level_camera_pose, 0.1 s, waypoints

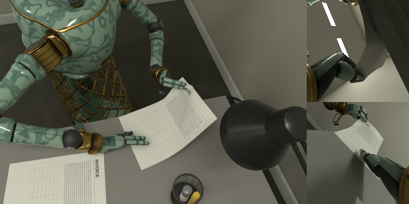R -101 782 312, 22 97 -5, 95 -20 24, 26, tips 47 87 63, 23 122 80, 4 129 86. L 103 673 506, 82 -24 -52, 52 68 51, 0, tips 11 -32 106, 16 -42 105, 3 -39 106. Camera 1505, 0 84 55, 100 0 0
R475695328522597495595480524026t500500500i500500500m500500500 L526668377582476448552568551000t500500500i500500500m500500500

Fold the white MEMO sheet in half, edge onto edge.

R474696328519598495596483524011i499499501m501491509 L521665373574464443567548557000t503483494i500510496m500504498
